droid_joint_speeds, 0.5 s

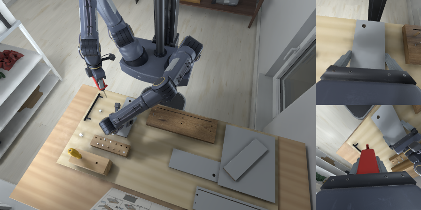R joints -33 11 -20 112 -26 60 64, 398 -198 230, 9 -9 -99, 61 79 -1, 42. L joints -10 86 32 47 -29 97 -137, 450 -59 27, -64 0 -77, 0 100 0, 100. Torso joints 559. Base. Camera 856 280 988, -48 -17 -86, -30 95 -2

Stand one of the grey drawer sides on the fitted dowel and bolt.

[0.06, -0.40, -0.06, 0.08, -0.10, 0.24, -0.20, 0.71, -0.04, -0.24, 0.01, 0.15, 0.05, 0.04, 0.21, 0.18, 0.000, 0.000, 0.000, 0.000]
